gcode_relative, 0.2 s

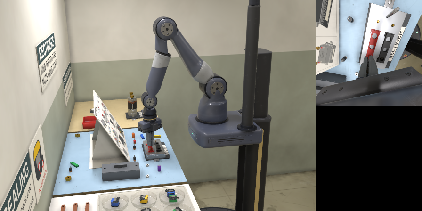R 375 14 67, 0 0 -100, -87 -49 0, 2. Base. Camera 562 1568 771, -14 -94 -31, -99 15 -2

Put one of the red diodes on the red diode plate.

G91 G1 X-0.3 Y0.0 Z-4.6 A0.0 B0.0 C0.0 S0.3
